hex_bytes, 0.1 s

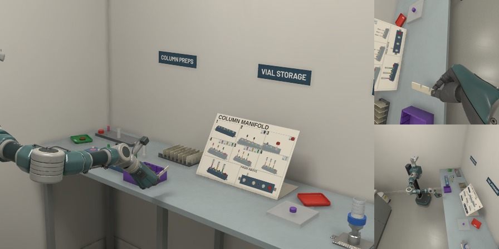R -104 685 1716, 24 38 89, 65 62 -44, 0, tips 15 43 125, 16 55 126, 6 44 67, -10 41 60, -21 40 54. Base. Camera 1633, 1 27 96, 100 -3 0

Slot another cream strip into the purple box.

8227EC7F67FE723706FFF800800800800800800800800800800800800800800800800800800
